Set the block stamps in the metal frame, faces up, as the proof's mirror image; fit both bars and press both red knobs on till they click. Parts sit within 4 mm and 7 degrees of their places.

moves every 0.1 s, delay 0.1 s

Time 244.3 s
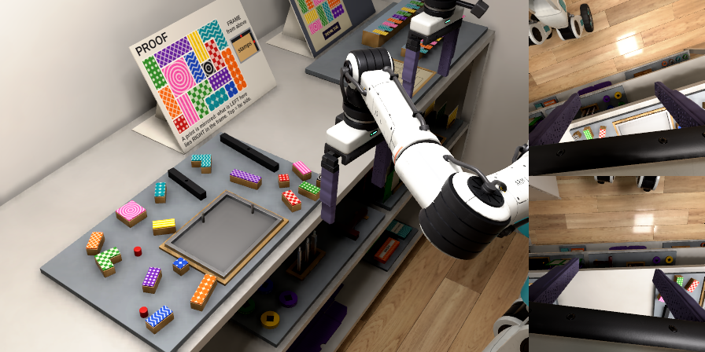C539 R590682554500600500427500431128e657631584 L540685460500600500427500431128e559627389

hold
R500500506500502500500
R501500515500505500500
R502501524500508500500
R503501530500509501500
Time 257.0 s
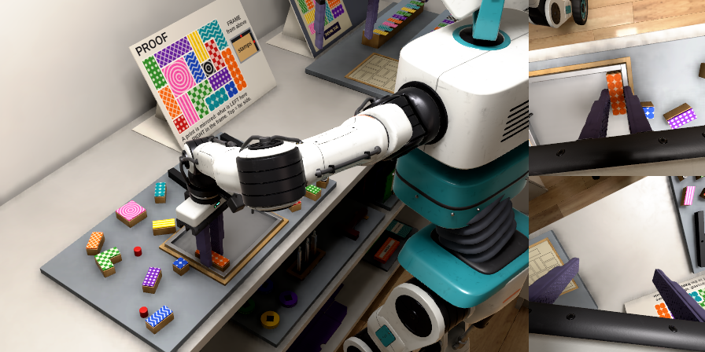C539 R550682608499600501407499463128e624633613 L472736474500600500441500419034e502632415

hold
hold
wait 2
L500489500
L499480500500502500505
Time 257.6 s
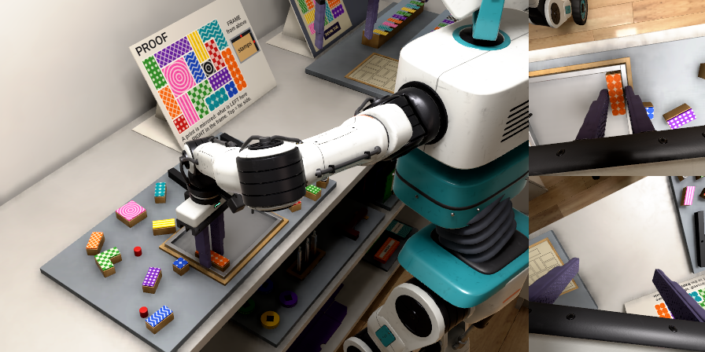C539 R550682608499600501407499463128e624633613 L473735474500600500441500419029e502632415

L497483499500511500500
L495491499500521500500
L491494499500528500500
L490494498500531500500
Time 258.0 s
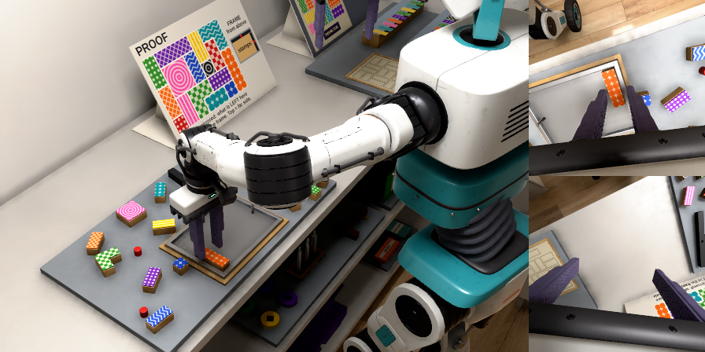C539 R550682607499600501407499463128e624633613 L471729473500600500425500434034e504630414

L490495498500532500500e499506499
L488496497499533500500
L487498498499533500500
L487500498500533500500
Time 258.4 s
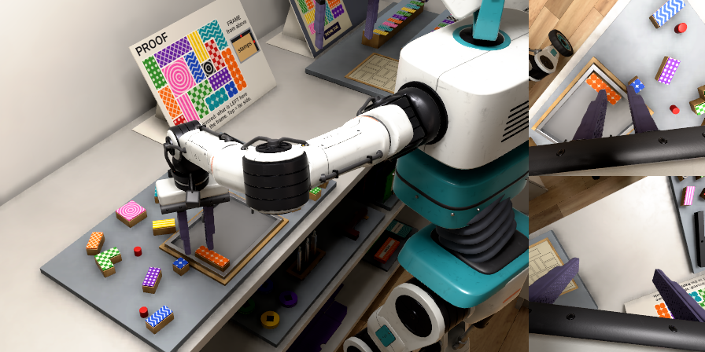C539 R550682607499600501407499463128e624633613 L466727472500600500402500479034e503632413

L488502498500533500500
L488503498500533500500
L489503498500533501500
L490503497500533501500
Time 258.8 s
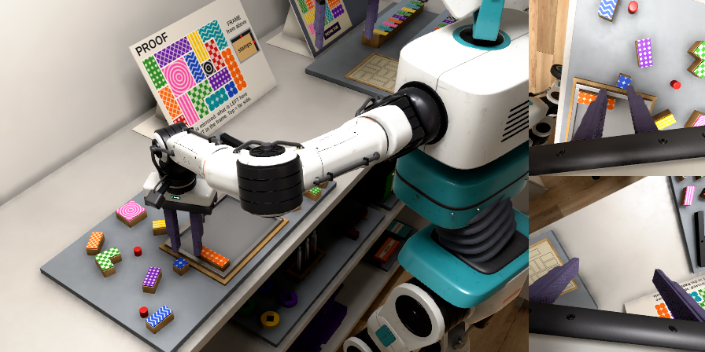C539 R550682607499600501407499463128e624633613 L460728472500600500404501529034e501634414

L492503498500530500500
L494502499500524500500
L497501499500514500500
hold
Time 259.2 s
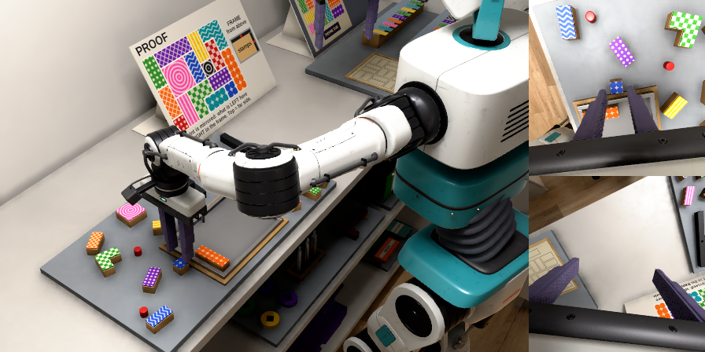C539 R550682608499600501407499463128e624633613 L457729471500600500424500565034e500636415

L500500500
hold
L500502501
L500508501
L499515500
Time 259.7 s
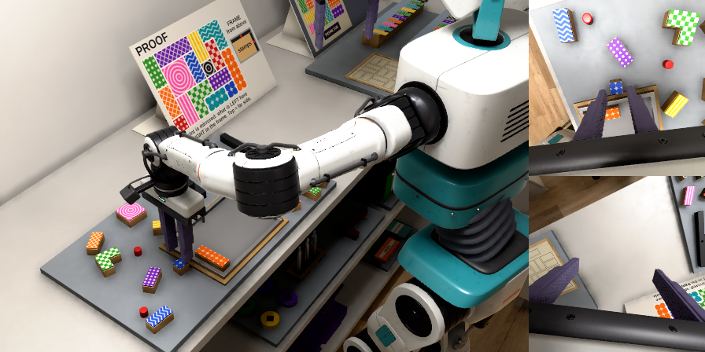C539 R550682608499600501407499463128e624633613 L457729471500600500425500566034e500636415

L499518500500499501500
L500517501
L500509500
L499502500
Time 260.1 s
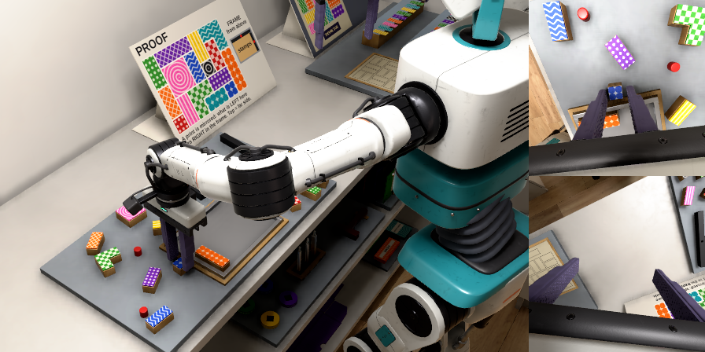C539 R550682607499600501407499463128e624633613 L457736471500600500425500566034e498638417

L500500500
L500500500500500500478
hold
L500501500
hold
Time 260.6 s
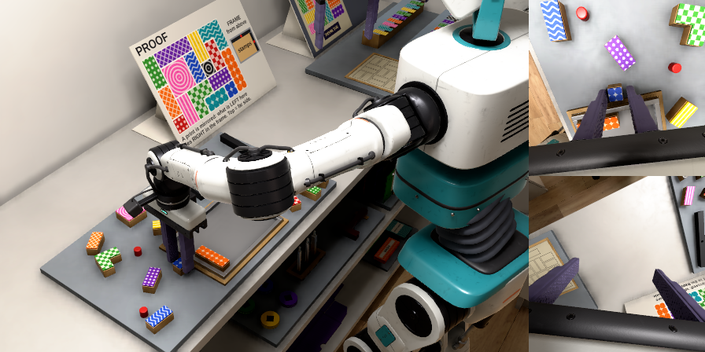C539 R550682608499600501407499463128e624633613 L457737471499600500425500566034e498638417

hold
hold
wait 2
L500487500
L502474500
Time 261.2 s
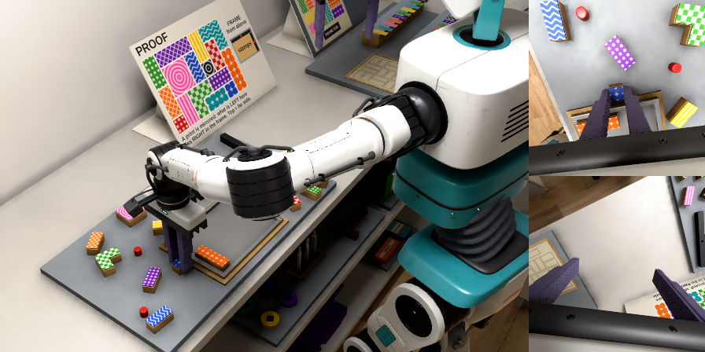C539 R550682608499600501407499463128e624633613 L457737471499600500425500566023e498638417

L510473502500499500500
L520479505500498499500
L529486506500497499500
L537492507500497500500e513491492
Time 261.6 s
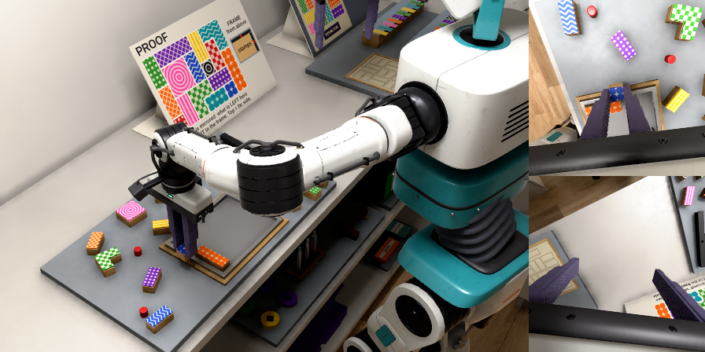C539 R550682608499600501407499463128e624633613 L461726472499600500424500564023e502633414

L538499508500497500500
L534504507500497499500
L526507506500497499500
L518507504501497499500
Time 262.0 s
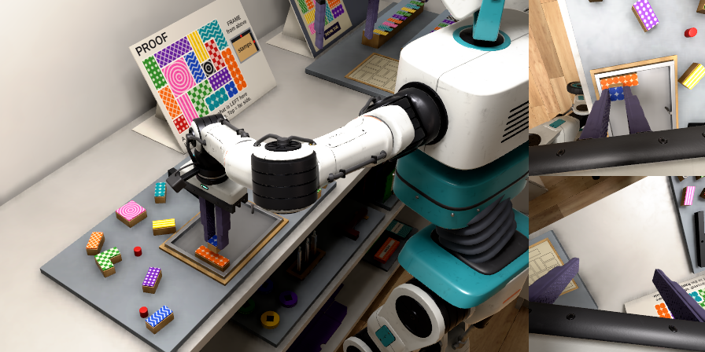C539 R551682608499600501407499463128e624633613 L477725475499600500421499561023e506630412

L510505502
L503502501500500500500
hold
hold
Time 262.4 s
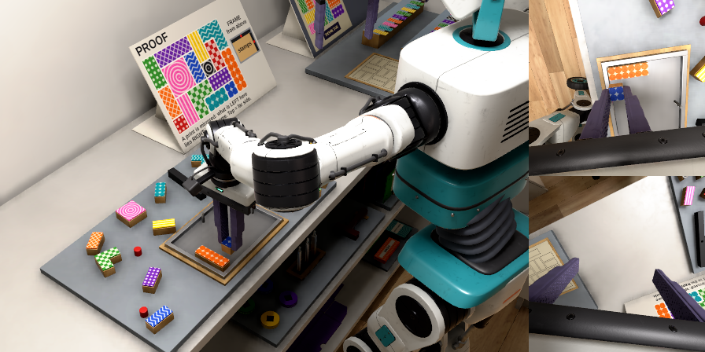C539 R550682607499600501407499463128e624633613 L482727476500600500419500559023e506630412

L499504500
L499509500
L499513500
L499515500
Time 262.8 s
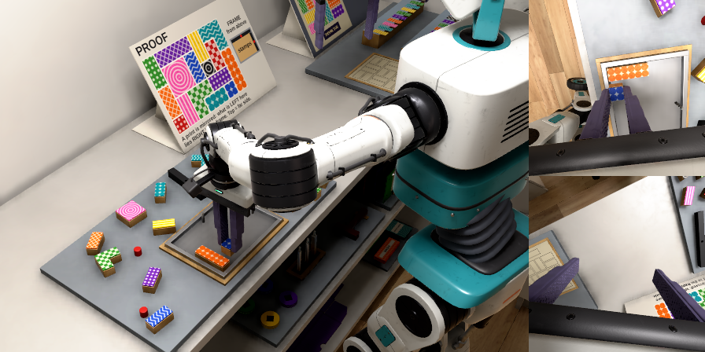C539 R550682607499600501407499463128e624633613 L482729476500600500419500559023e505630412

L500513499
L500509499500500500500
L500505499
L500503499500500500510
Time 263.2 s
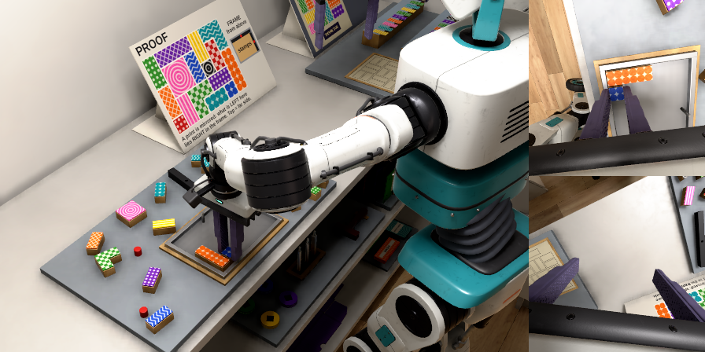C539 R550682607499600501407499463128e624633613 L482735476500600500419500559023e503632413

L500502500500500500506
hold
hold
hold
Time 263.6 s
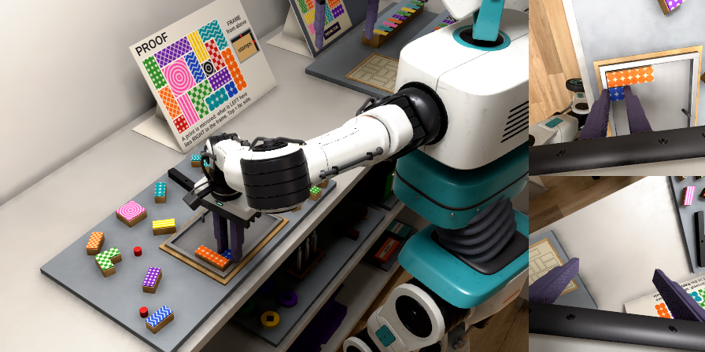C539 R550682608499600501407499463128e624633613 L482736476500600500419500559034e503632414

hold
hold
hold
L501489499
L500478501500499500505
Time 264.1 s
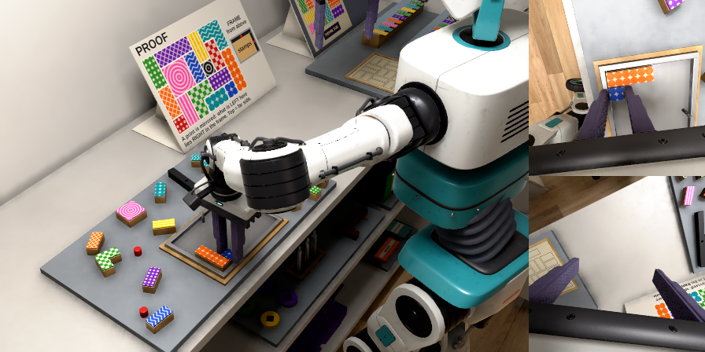C539 R550682608499600501407499463128e624633613 L482735476500600500419500559029e503632414

L493476509500496500500
L484479518500492499500
L475486529500488499500
L469492537500486500500
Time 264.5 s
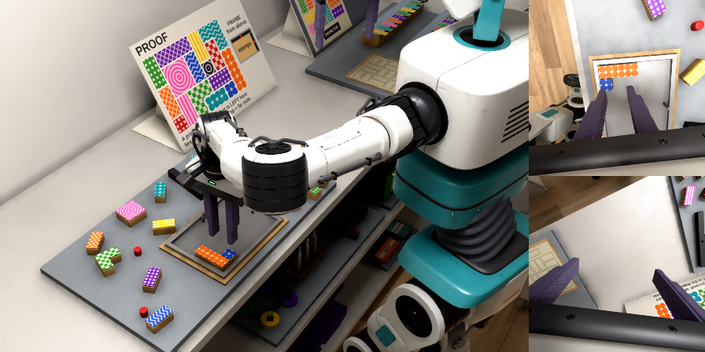C539 R550682607499600501407499463128e624633613 L477725481500600500414500551034e503633414

L467497540500486500500
L466500541500487501500
L465501541500487501500
L465500541500486501500e477540546
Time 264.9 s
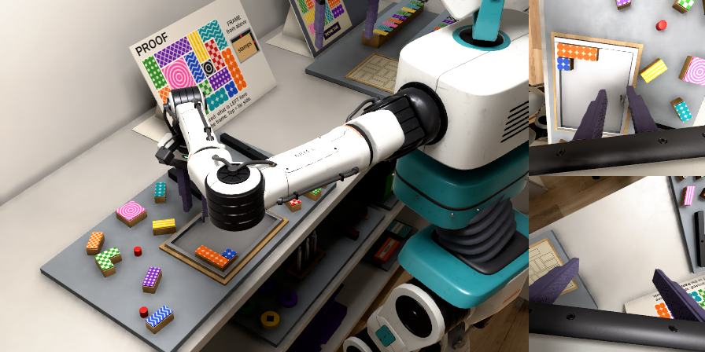C539 R550682607499600501407499463128e624633613 L463724500501600500405501532034e489652426

L465500541500486501500
L465500541500487501500
L468504537500487501500
L471507533500487502500
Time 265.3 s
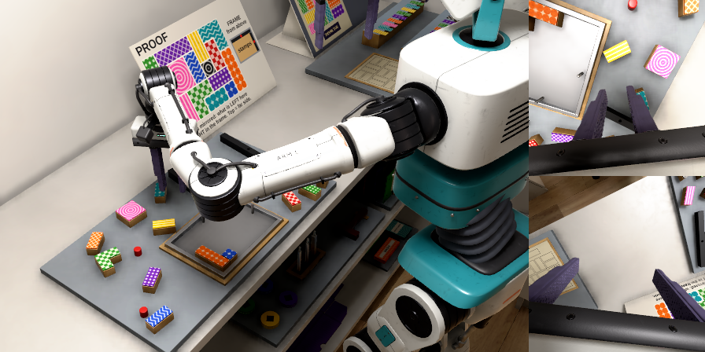C539 R550682608499600501407499463128e624633613 L448724518502600500401502511034e480667449

L477511526500488502500
L483512518500490502500
L490508509500494502500
hold
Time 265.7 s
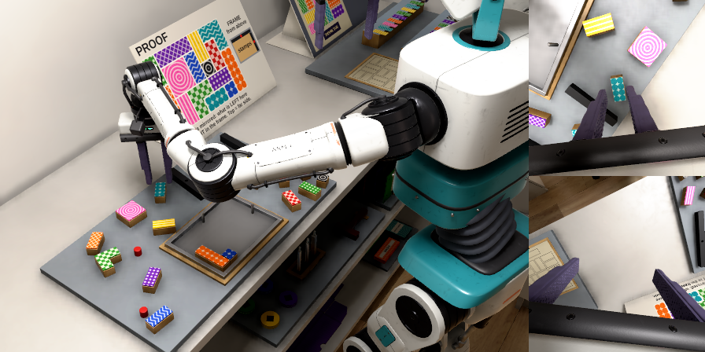C539 R550682608499600501407499463128e624633613 L439729528501600500400501494034e479672465

hold
hold
hold
hold
L500508500
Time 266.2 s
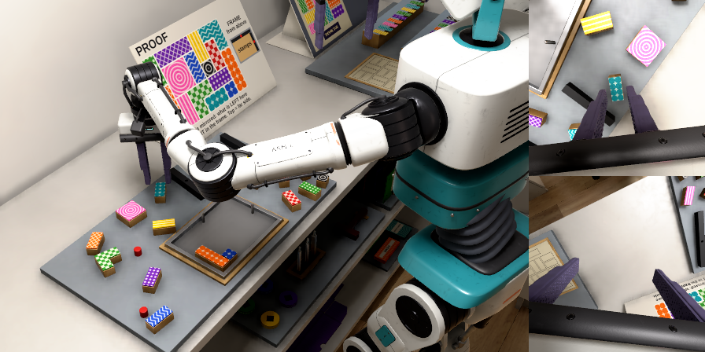C539 R550682608499600501407499463128e624633613 L439729528500600500400500494034e479672466

L499516500
L499519500
L500516500500500500478
L501510500
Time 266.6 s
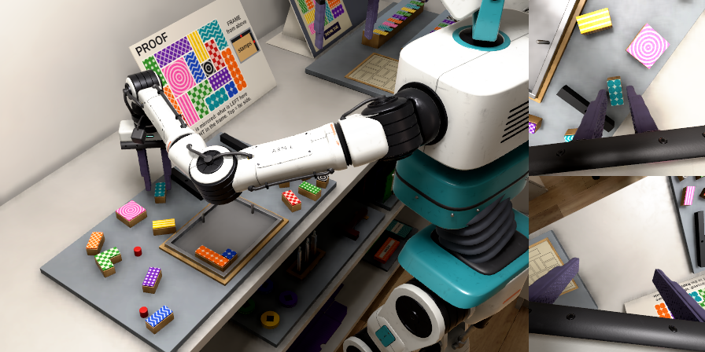C539 R550682608499600501407499463128e624633613 L439735528500600500400500494034e479674466

L500504500
hold
hold
hold
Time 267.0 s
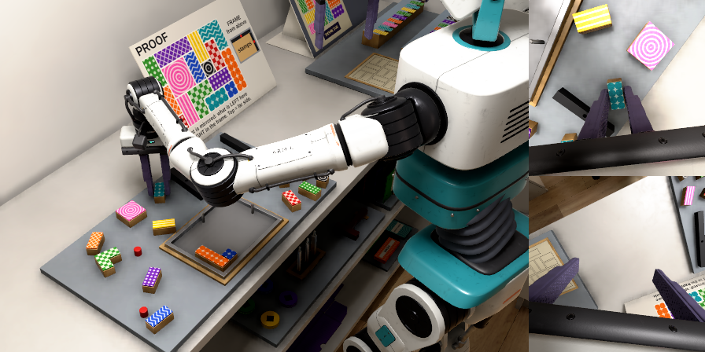C539 R550682607499600501407499463128e624633613 L439737528500600500400500494024e479675466

hold
hold
L500486500
L501473498
L508470492500504500500
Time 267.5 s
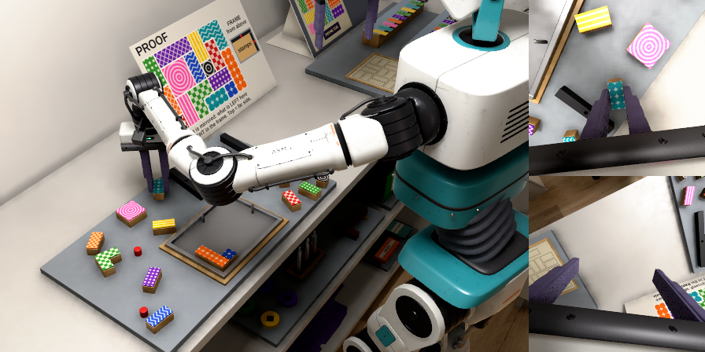C539 R550682608499600501407499463128e624633613 L439733528500600500400500494023e479674466

L517474485500509500500
L527481476500512500500
L535489468500513499500
L539496464500513499500
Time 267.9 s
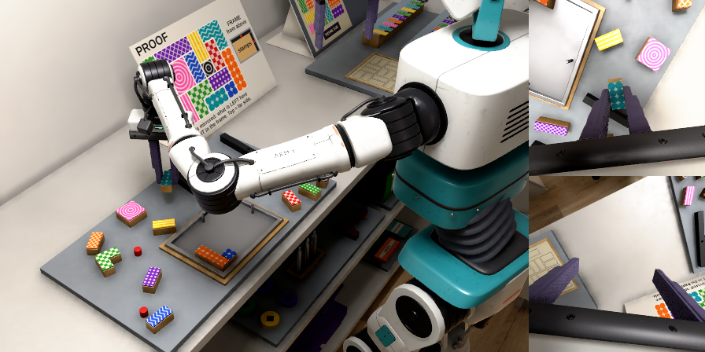C539 R550682608499600501407499463128e624633613 L448723520499600501400499508023e479670455

L540499464499514498500
L540500465499514498500
L540501465500514499500
L541501464500514499500
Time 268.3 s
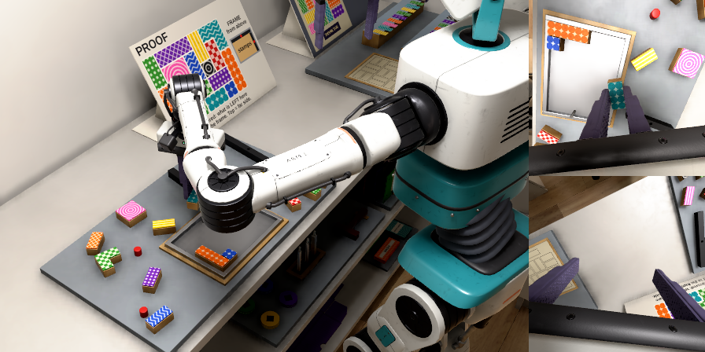C539 R550682608499600501407499463128e624633613 L465722504499600500404499529023e485660434

L540501464500514498500
L536504467500514498500e527460473
L532509472500513499500
L524512479500512499500
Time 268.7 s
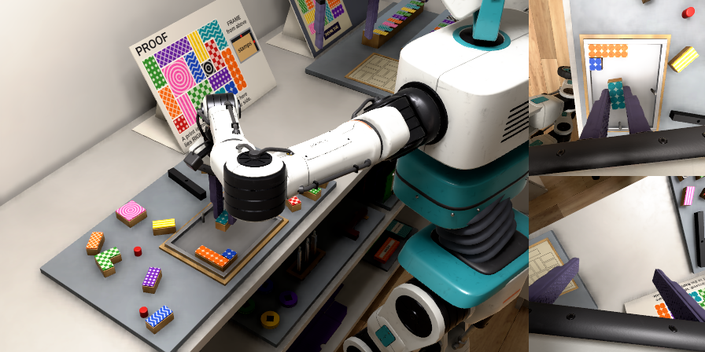C539 R550682607499600501407499463128e624633613 L481723489499600500413499549023e496640418

L517512485500510499500
L508508492500506499500
hold
L500500500
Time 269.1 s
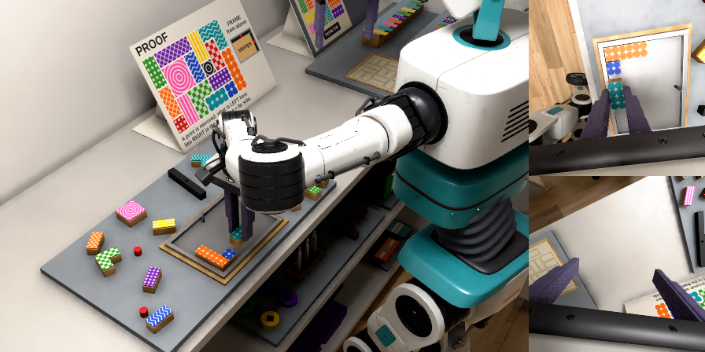C539 R550682607499600501407499463128e624633613 L487728483500600500419500559023e502633414

hold
hold
L499504500500500501500
L498510501
L498513501
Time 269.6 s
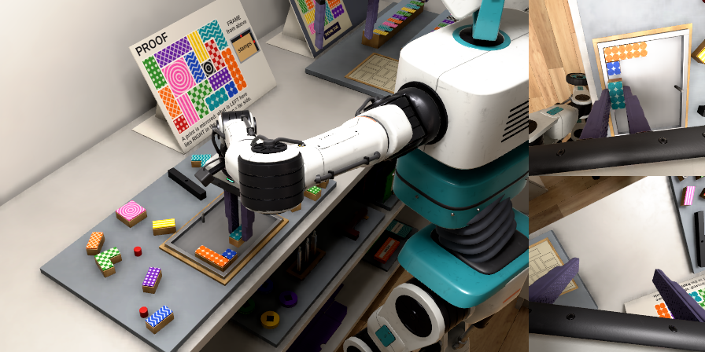C539 R550682607499600501407499463128e624633613 L487728483500600500419500559023e501633415

L499514499
L500513499
L501509499
L500506498
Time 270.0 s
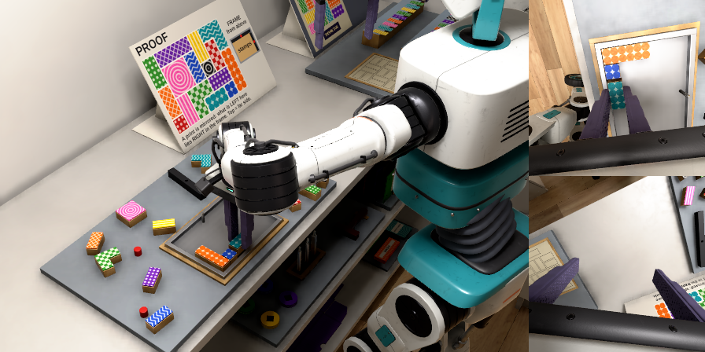C539 R550682607499600501407499463128e624633613 L487734483500600500419500559023e499635416

L500504498499500500510
L500501499499500500506
hold
hold
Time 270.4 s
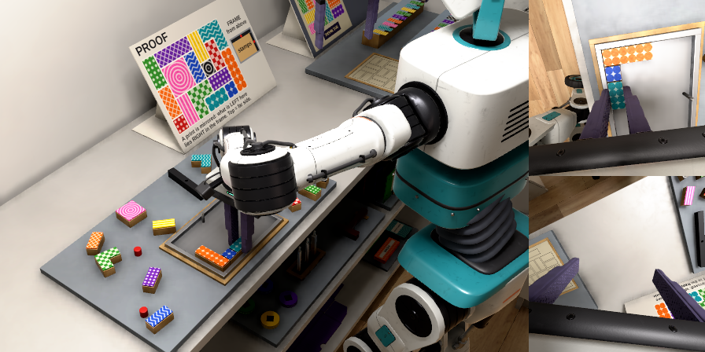C539 R550682608499600501407499463128e624633613 L487736483500600499419500559023e499636416

hold
hold
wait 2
L500490500
L499480499501499500505
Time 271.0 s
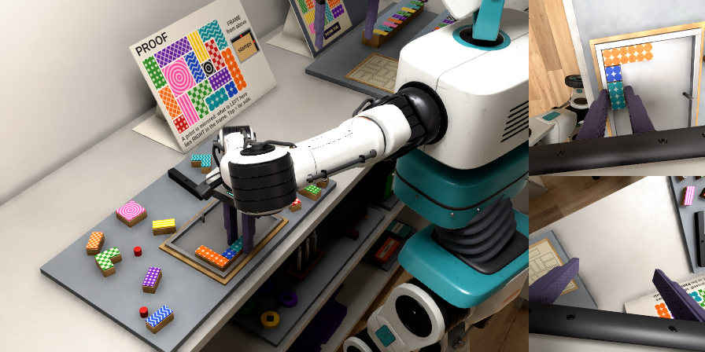C539 R550682608499600501407499463128e624633613 L487736483500600499419500559029e499636416

L491477495501496500500
L481480491500494500500
L471487486500492499500
L463492481500490500500
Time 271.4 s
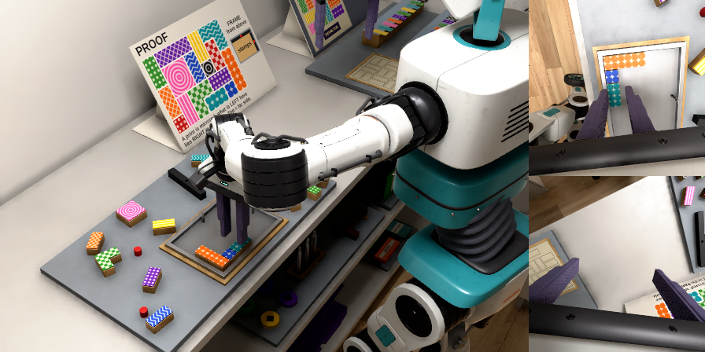C539 R551682607499600501407499463128e624633613 L483727481499600500416499554029e503631414

L459496479500489500500
L458499479500490500500
L459501479499490500500
L459501479499490501500
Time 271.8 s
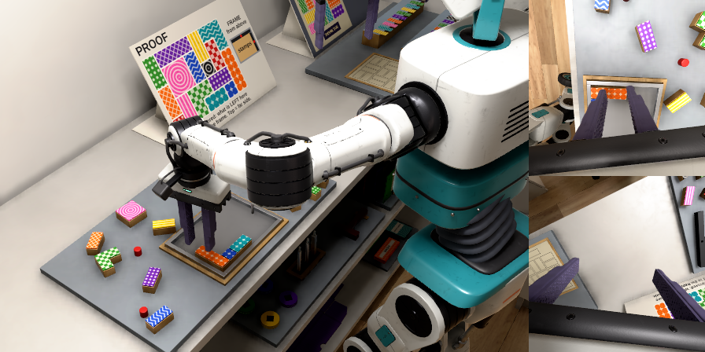C539 R550682607499600501407499463128e624633613 L465725472500600501409500541034e504630413

L462503481500490501500
L467506483500490501500
L474509487500491501500
L481510490499493501500
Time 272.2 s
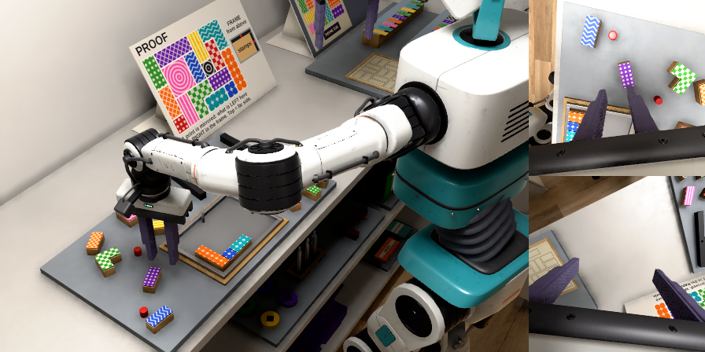C539 R550682607499600501407499463128e624633613 L448726464500600501403500526034e500634415

L490506495499496500500
L497502499
L500500500500500501500
hold
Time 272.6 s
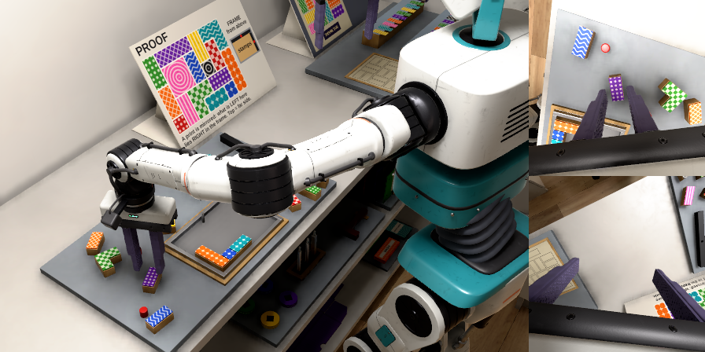C539 R550682608499600501407499463128e624633613 L443729461501600500402501519034e498637417

hold
L499508500
L499516500
L499519501
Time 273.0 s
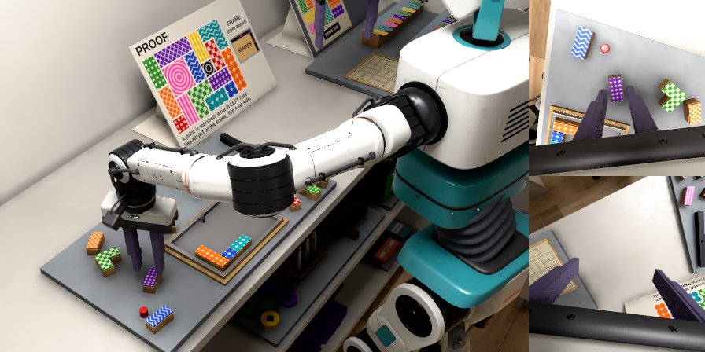C539 R550682608499600501407499463128e624633613 L443730461500600500402500519034e498637417

L500516500
L500509500
L500502500
L500500500
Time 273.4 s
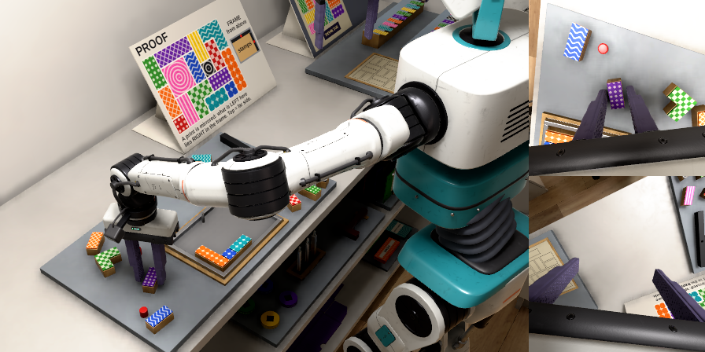C539 R550682607499600501407499463128e624633613 L443737461500600500402500519034e496639418

L500500500500500500478
hold
L500501500
hold
hold
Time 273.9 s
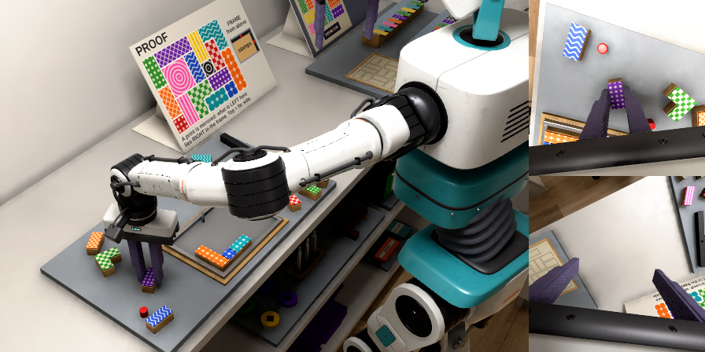C539 R550682608499600501407499463128e624633613 L443737461500600500402500519024e496639418

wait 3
L500487500
L501474501
L509471506500504500500
L519477513500508500500e509493493
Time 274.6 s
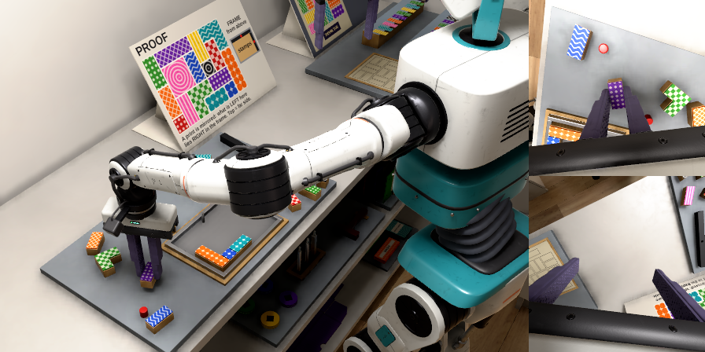C539 R550682607499600501407499463128e624633613 L443731461499600500402499519023e498637417

L528484520500510500500
L535491525500512499500
L538496527500513499500
L539499528500512499500
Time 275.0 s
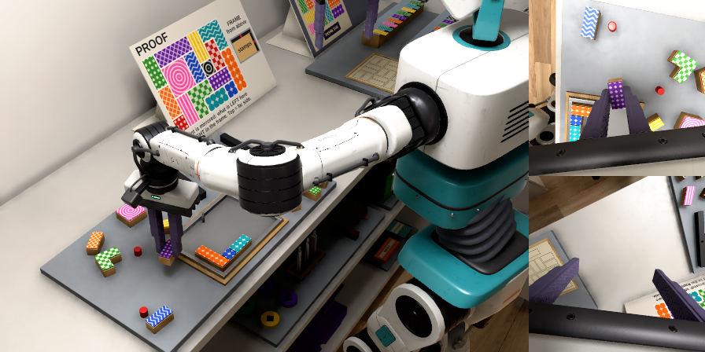C539 R550682607499600501407499463128e624633613 L455724469499600500406499534023e501634415

L536503526500512499500
L532506523500512499500
L525509517501511499500
L517509512501509500500
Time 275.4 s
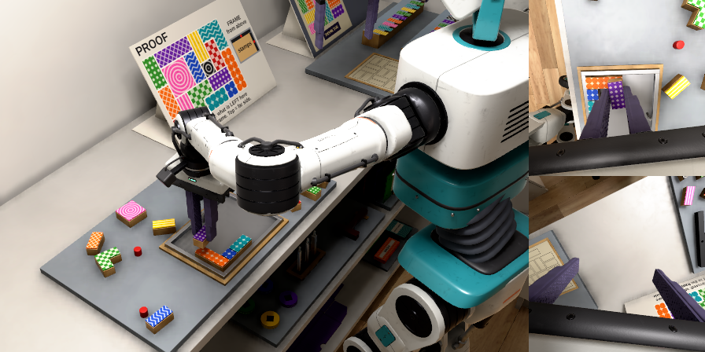C539 R550682608499600501407499463128e624633613 L471725481500600499414500551023e500635415

L509506507500505500500
L503502502500502500500
hold
hold
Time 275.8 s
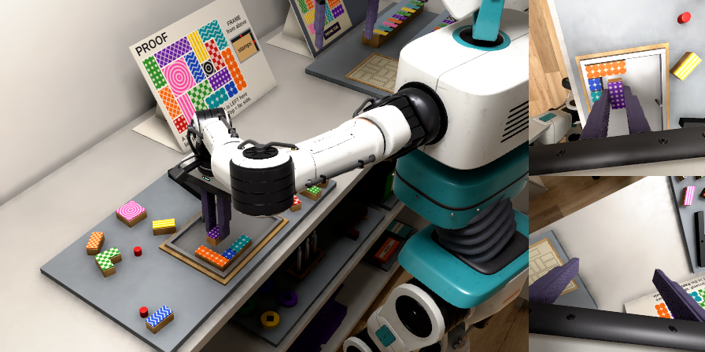C539 R550682608499600501407499463128e624633613 L476727484499600500419500559023e499636416

L499505500
L499510500500500499500
L499513500
L499514500
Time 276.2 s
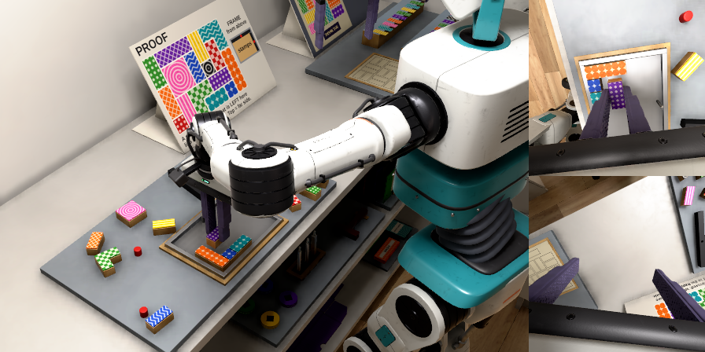C539 R550682608499600501407499463128e624633613 L475729484500600500419500559023e498637417

L499512499
L500510499
L500506499
L500503500500500500510
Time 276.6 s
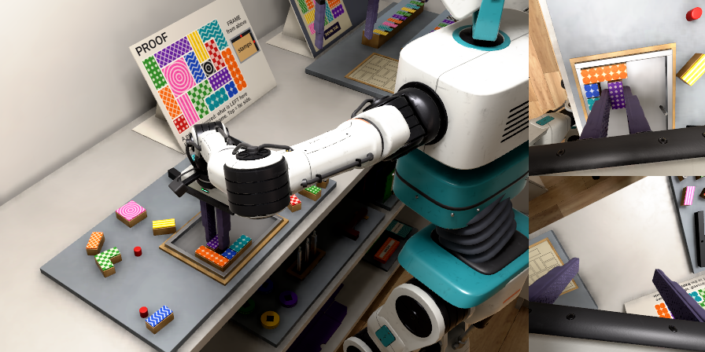C539 R550682608499600501407499463128e624633613 L475735484501600500419500559023e497638418

L500501500500500500506
hold
hold
hold
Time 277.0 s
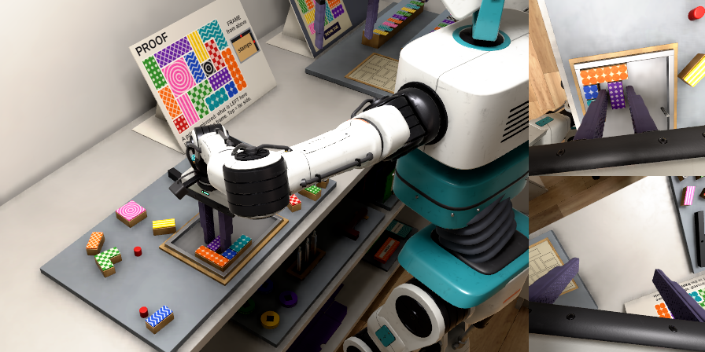C539 R550682608499600501407499463128e624633613 L475736484500600500419500559033e497638418

L500500500
L500500500499500500500
L500499500497500496500
L499498500494500491500
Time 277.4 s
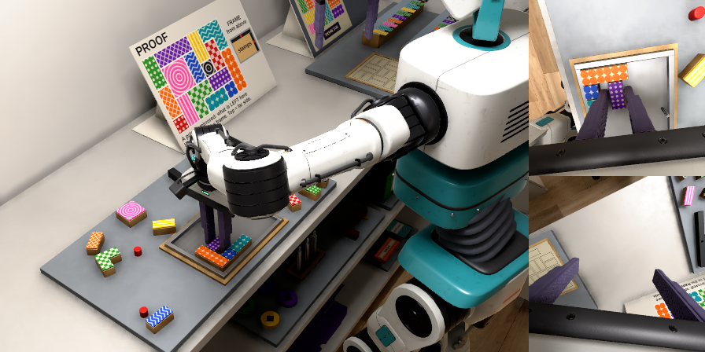C539 R550682607499600501407499463128e624633613 L475736484500600500419501559029e496639418

L499498500493500490500
L500498500492500490500
L500497500492500490500
L501497500493500490500
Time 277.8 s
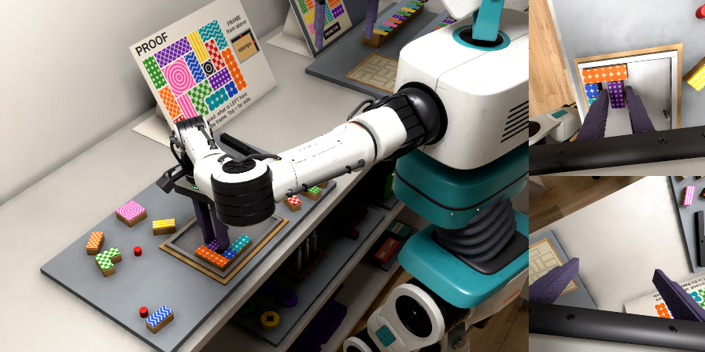C539 R550682607499600501407499463128e624633613 L475735483515598489420518558029e491648423

L503499498496500494500
L505500497
L507500495
L507500495
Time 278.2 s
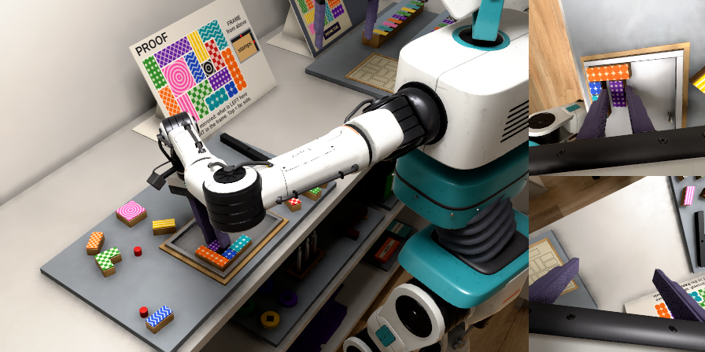C539 R550682608499600501407499463128e624633613 L476734483524596483423529556029e489653427

L505500496
L503500498
hold
hold
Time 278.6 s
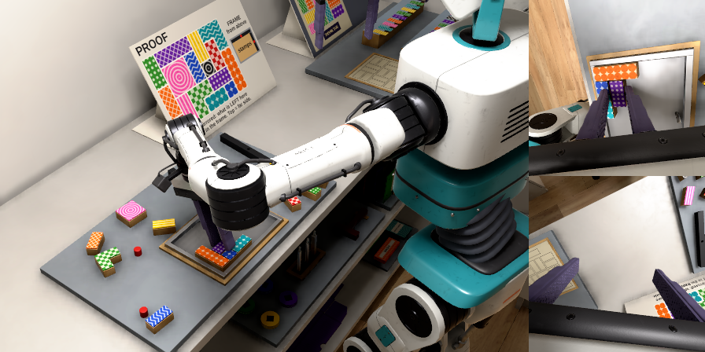C539 R550682608499600501407499463128e624633613 L478734481524596483423529556029e490651425

hold
L499492500502500504500
L498484502505502507505
L502482506505510506500
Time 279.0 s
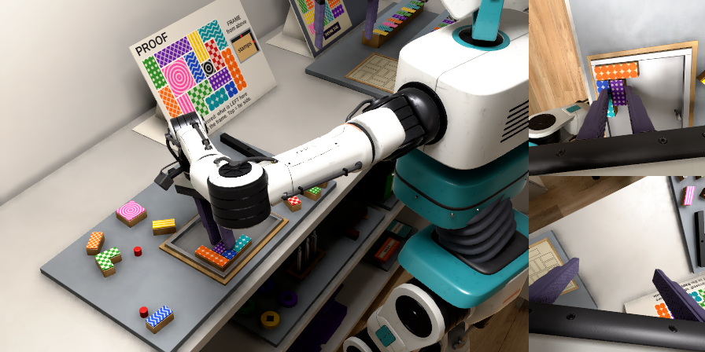C539 R550682608499600501407499463128e624633613 L478732481520597485422525557029e490649424

L508485512503519503500
L513489518502525502500
L518491522502529501500
L520495524502531501500
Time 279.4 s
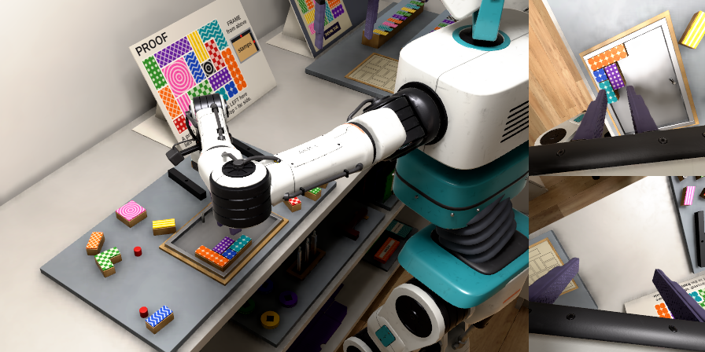C539 R550682608499600501407499463128e624633613 L483725487510598486443518580034e491648423

L520498525503531501500
L520500525503530501500
L520500525503530501500
L521500525503530500500
